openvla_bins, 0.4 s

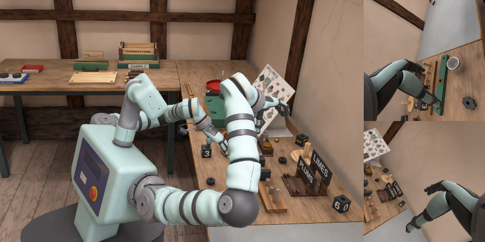R 261 4 1008, 27 76 59, 83 -49 25, 81, tips 13 -10 103, 18 89 104, 3 90 105. L 139 119 1326, 19 77 61, -80 -24 54, 78, tips 12 6 105, 18 -85 105, 3 -85 105. Base. Camera 1689, 3 -88 -47

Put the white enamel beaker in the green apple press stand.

128 128 128 128 128 128 255 128 128 128 128 128 128 128 128 128 147 196 102 141 170 151 248 128 128 128 128 128 128 128 128 128 128 128 128
